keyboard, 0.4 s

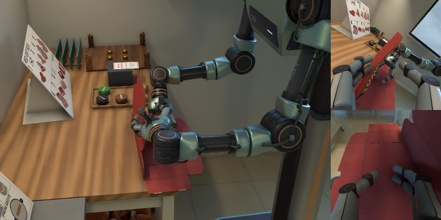R -15 810 1214, 3 63 -77, -99 -8 -11, 29, tips 0 -24 146, 12 23 147, -12 21 147. L -51 637 1081, -23 15 96, 81 -52 28, 56, tips 0 37 146, 12 -35 147, -12 -36 147. Base. Camera 834, 0 50 87, 100 0 0

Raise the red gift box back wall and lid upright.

R> z6 middle 0 2 0 L> d33 r23 w22 k6 q1 j8 x2
